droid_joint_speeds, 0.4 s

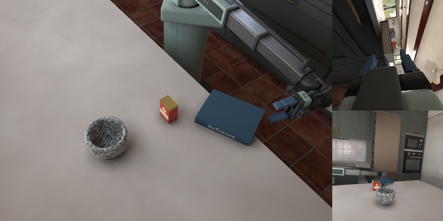R joints -42 85 170 216 -89 -102 5, 812 406 17, 50 -86 0, 0 0 100, 68. Camera 1509 128 837, -61 -10 -78, -17 99 1

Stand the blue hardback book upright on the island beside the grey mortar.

[0.05, 0.00, -0.004, -0.004, 0.00, 0.05, 0.00, 0.28]
